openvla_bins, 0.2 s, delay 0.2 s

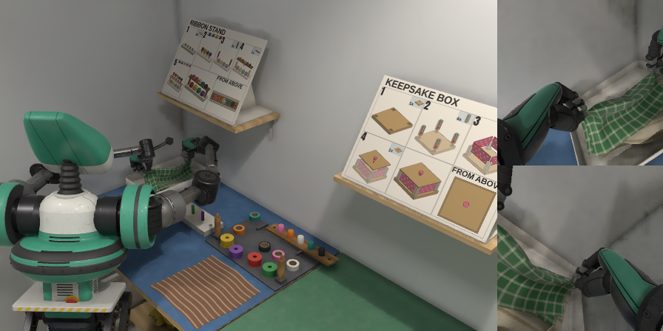R -262 -34 2356, -19 60 78, -55 -72 42, 0, tips 16 42 123, 22 53 126, 4 52 125, -13 47 122, -28 49 110. L -411 20 2237, 7 73 68, 57 53 -63, 0, tips 15 -45 122, 23 -57 126, 3 -55 125, -13 -50 122, -28 -52 109. Base. Camera 1165, 1 -88 -47

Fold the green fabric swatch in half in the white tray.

124 130 135 126 129 129 0 128 128 128 128 128 128 128 128 128 128 128 128 128 128 128 124 131 135 129 129 131 0 128 128 128 128 128 128 128 128 128 128 128 128 128 128 128 128 128 128
